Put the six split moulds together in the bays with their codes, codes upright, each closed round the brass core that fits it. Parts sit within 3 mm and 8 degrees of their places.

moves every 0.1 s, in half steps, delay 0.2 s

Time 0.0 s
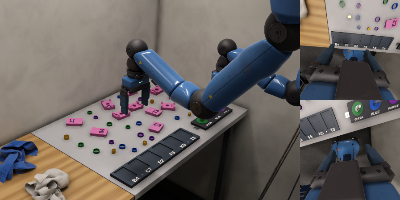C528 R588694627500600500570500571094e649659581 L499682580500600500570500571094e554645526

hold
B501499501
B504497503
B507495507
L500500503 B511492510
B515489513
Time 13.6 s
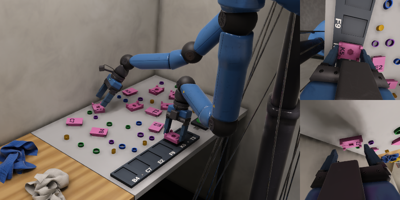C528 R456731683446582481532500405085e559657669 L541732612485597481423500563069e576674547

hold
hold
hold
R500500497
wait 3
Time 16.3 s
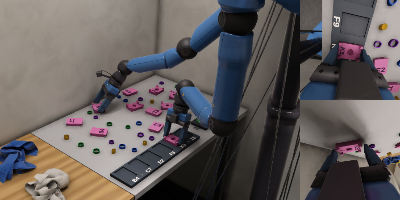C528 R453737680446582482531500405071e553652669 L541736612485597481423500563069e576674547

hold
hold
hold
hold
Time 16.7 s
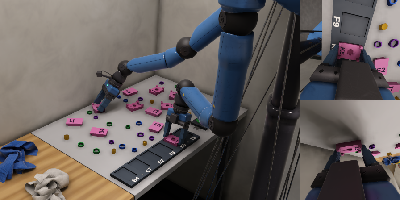C528 R453737680446582482531500405068e553652669 L541736612484597481423500563069e576674548

L500502500500500500505
L500500500
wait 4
L500500500502500499506
hold
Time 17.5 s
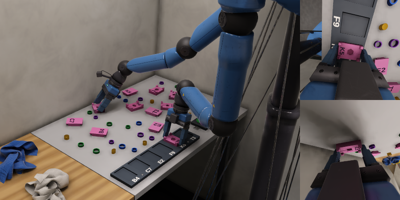C528 R453737680446582482531500405068e553652669 L541736612484597481423500563074e576674548

hold
hold
R500496500 L500490500
R500486500 L500474500
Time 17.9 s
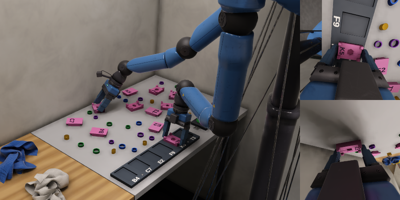C528 R453737680446582482531500405068e553652669 L541736612485597482423500563080e576674547

R502472496500498500500 L499466496
R508458488 L494466487
R520452468501496502500 L487472475502500499500
R537456441500490500500 L480478460503500497500
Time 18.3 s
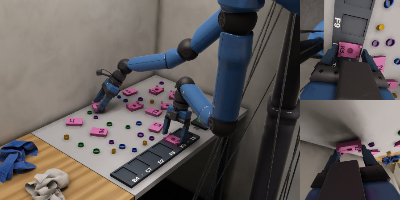C528 R454733679446582482532500405068e558656667 L541731611485597482423500563080e576674546

R551470420500486500500 L474486449505500496500
R558486403500484500500 L470494444505500496500
R563500397500484500500 L469498440505500496500
R564502398498484501500 L469500440505500496500
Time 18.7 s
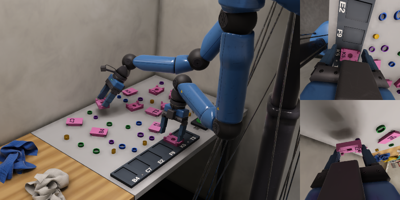C528 R463725666447582478539500408068e573666659 L536727602487598485423500563080e581673539

R564500398498482501500 L467500441505500496500
R564500398500482500500 L470500442503500497500
R564500398499482498500 L470500442503500497500
R564502398499482498500 L469500440505500496500
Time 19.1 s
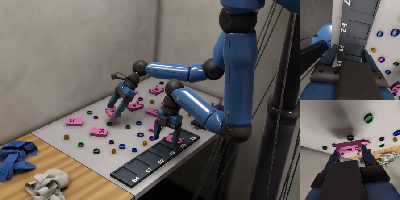C528 R477725643450582472550501414068e588671653 L529727589491599489423500563080e588672535

R563500397498482501500 L467500441505500496500
R564500398498484501500 L467500441505500496500
R564500398499484498500 L467500441505500496500
R564500398499482498500 L469500440505500496500
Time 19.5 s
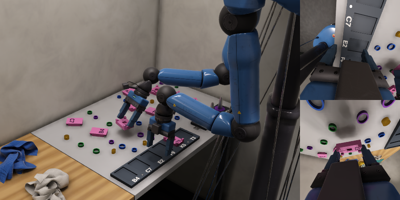C528 R492725621454582465561501421068e599673650 L522727576494600493423500563080e594671539

R563500400500482500500 L469500440503500497500
R562500402500484500500 L469500443503500497500
R557504409497484500500 L470500447503500497500
R549508421497486500500 L474498452502500496500
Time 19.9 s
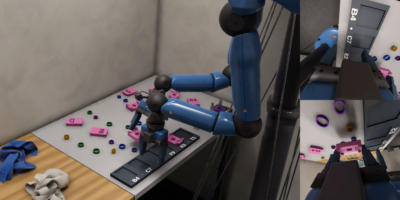C528 R506725599459582460571501429068e605674650 L516727562497600497423500563080e594672545

R539514440499490498500 L481498461502500496500
R524518463500494500500 L484500471
R512518480500496500500 L489500480502500499500
R505516493 L491500486
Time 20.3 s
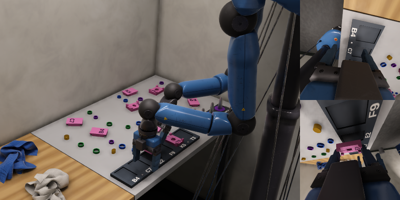C528 R516727584463582457577500436068e607674650 L511727553500600499423500563080e590673549

R500510500 L495500491
R500506500
R500502500
hold
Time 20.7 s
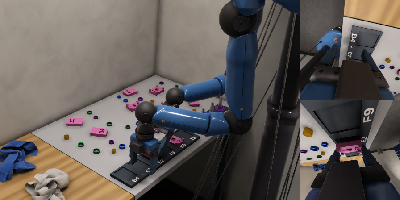C528 R517730582464582456577500436068e606674649 L509727550500600500423500563080e589673550

hold
hold
R501504502
R500510503
R500514503
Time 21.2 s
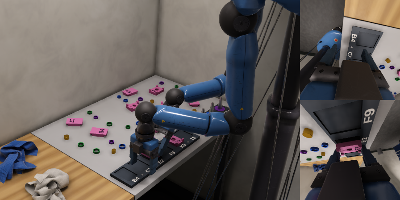C528 R517731582464582456577500436068e606674649 L509727550500600500423500563080e589673550

R501516502
R500512500
R500508500
R500504500
